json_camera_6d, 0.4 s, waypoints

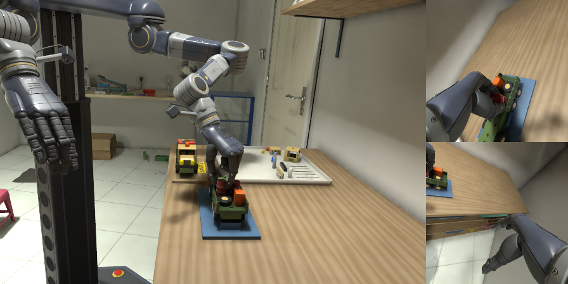R -281 24 545, -6 96 27, 80 21 -57, 96, tips 15 -12 123, 21 106 124, 4 106 125, -13 107 122, -28 104 102. L 22 97 755, -4 97 26, -82 -18 54, 9, tips 16 -30 124, 15 -62 125, 7 -44 63, -10 -42 56, -22 -41 51. Base. Camera 387, 6 -96 -27
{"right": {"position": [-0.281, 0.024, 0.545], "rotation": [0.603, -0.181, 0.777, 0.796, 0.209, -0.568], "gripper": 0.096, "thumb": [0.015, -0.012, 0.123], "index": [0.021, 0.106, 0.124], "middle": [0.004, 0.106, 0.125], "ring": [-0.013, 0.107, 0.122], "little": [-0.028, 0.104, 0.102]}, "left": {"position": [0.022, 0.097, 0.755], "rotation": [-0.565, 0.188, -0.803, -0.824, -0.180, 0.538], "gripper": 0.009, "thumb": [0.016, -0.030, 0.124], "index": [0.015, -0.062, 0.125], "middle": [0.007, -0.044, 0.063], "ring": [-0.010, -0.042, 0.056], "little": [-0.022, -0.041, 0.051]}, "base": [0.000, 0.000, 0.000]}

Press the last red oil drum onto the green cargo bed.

{"right": {"position": [-0.281, 0.024, 0.545], "rotation": [0.602, -0.180, 0.778, 0.796, 0.209, -0.568], "gripper": 0.096, "thumb": [0.015, -0.012, 0.123], "index": [0.021, 0.106, 0.124], "middle": [0.004, 0.106, 0.125], "ring": [-0.013, 0.107, 0.122], "little": [-0.028, 0.104, 0.102]}, "left": {"position": [0.021, 0.112, 0.759], "rotation": [-0.565, 0.189, -0.803, -0.824, -0.181, 0.537], "gripper": 0.000, "thumb": [0.018, -0.056, 0.114], "index": [0.020, -0.036, 0.114], "middle": [0.007, -0.045, 0.063], "ring": [-0.010, -0.043, 0.056], "little": [-0.021, -0.041, 0.051]}, "base": [0.000, 0.000, 0.000]}
